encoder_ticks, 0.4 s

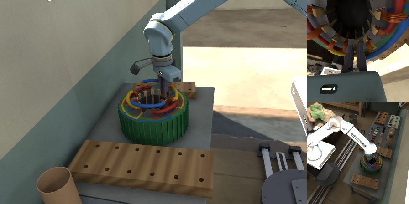R joints -29 49 -26 81 7 64 115, 647 146 139, 1 0 -100, 71 -71 1, 10. Torso joints 536. Base. Camera 471 864 561, 24 -80 -55, -97 -24 -8
1720,2610,1752,2965,2122,2780,3353,10,536,0,0,2048

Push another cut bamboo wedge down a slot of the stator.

1723,2624,1757,2972,2138,2755,3354,0,536,0,0,2048
